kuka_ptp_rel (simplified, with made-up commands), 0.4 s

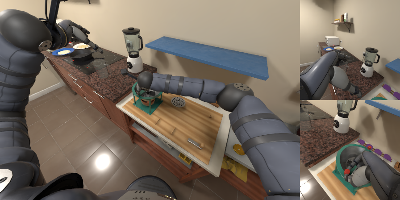R joints 87 2 -92 84 47 -70 103, 578 161 1062, 5 36 -93, 99 -10 1, 5, tips 15 32 124, 16 60 125, 7 45 63, -10 43 56, -22 41 51. L joints 64 61 -22 129 39 -95 94, 537 319 1350, 72 -28 -63, -59 -73 -34, 96, tips 15 12 123, 21 -106 124, 4 -106 125, -13 -107 122, -28 -104 102. Torso joints 771. Base. Camera 129 14 1483, 68 11 -73, 17 -99 0

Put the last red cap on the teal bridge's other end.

R: PTP_REL {A1 -0.92, A2 -0.16, A3 -0.44, A4 -0.38, A5 -0.91, A6 0.52, A7 0.26}
R: GRIP(0.0)
L: PTP_REL {A1 -0.10, A2 0.01, A3 -0.02, A4 -0.18, A5 -0.04, A6 0.19, A7 -0.07}
